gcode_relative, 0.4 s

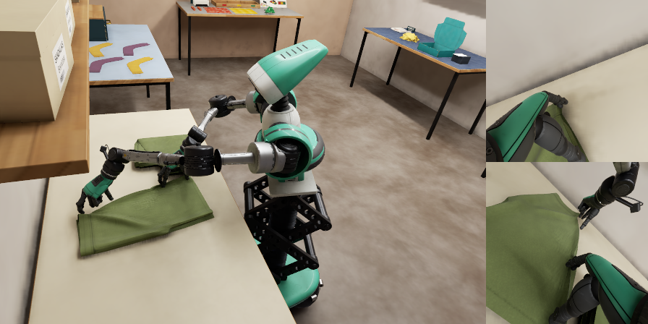R 466 32 828, 1 1 -100, 87 50 1, 95, tips 15 -8 124, 24 101 125, 6 102 125, -10 40 66, -21 39 60. L 733 212 833, 3 -6 -100, -76 -65 2, 96, tips 15 10 124, 24 -103 125, 6 -103 126, -10 -40 66, -21 -39 59. Base. Camera 276 1220 1748, -6 -83 -56, -100 1 9

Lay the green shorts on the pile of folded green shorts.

T1 G91 G1 X1.2 Y1.2 Z14.9 A0.0 B0.0 C0.0 S94.5
T1 M100 (thumb) 0.0 1.3 0.1
T2 G91 G1 X-4.0 Y0.0 Z18.0 A-0.7 B-0.5 C-0.8 S95.7
T2 M100 (thumb) 0.0 -1.2 -0.2
T2 M100 (index) -0.4 1.7 0.5
T2 M100 (middle) -0.1 1.6 -0.1
